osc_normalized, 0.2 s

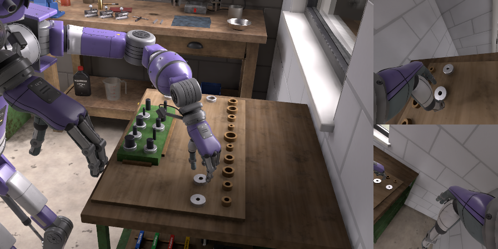R 457 -337 325, 0 0 -100, 100 0 0, 96, tips 15 -12 123, 21 106 124, 4 106 125, -13 107 122. L 624 34 47, 0 0 -100, -77 64 0, 31, tips 15 -15 124, 15 -78 125, 6 -43 74, -10 -40 66. Base. Camera 742 -783 690, -17 84 -51, 97 22 4

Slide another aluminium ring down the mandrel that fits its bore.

[0.000, 0.000, 0.000, 0.000, 0.000, 0.000, -1.00, 0.000, 0.000, 0.000, 0.000, 0.000, 0.000, 0.000, 0.000, 0.000, 0.000, 0.000, 0.000, 0.000, 0.000, -0.078, 0.000, 0.000, 0.000, 0.48, 0.000, -0.006, 0.000, 0.000, 0.015, 0.000, 0.000, 0.000, 0.000, 0.000, 0.000, 0.000, 0.000, 0.000, 0.000]
